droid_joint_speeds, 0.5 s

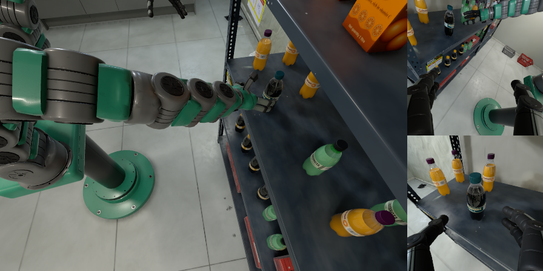R joints -3 11 21 23 51 6 -16, 825 -241 999, 78 38 -51, 43 -90 0, 97, tips 0 -58 146, 12 56 147, -12 56 147. L joints -9 8 27 17 5 29 13, 611 189 1088, 10 -81 -58, -89 -33 30, 126, tips 0 75 145, 12 -74 147, -12 -74 147. Camera 529 -625 1486, 13 50 -86, 96 -28 -2

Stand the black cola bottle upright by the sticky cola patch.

[-0.05, 0.02, 0.00, -0.02, 0.01, 0.00, 0.01, 0.23, 0.000, 0.000, 0.000, 0.000, 0.000, 0.000, 0.000, 0.000, 0.000, 0.00, 0.00, 0.00, 0.00, 0.00, 0.00, 0.00, 0.00, 0.000, 0.000, 0.000, 0.000, 0.000, 0.000, 0.000, 0.000, 0.000]
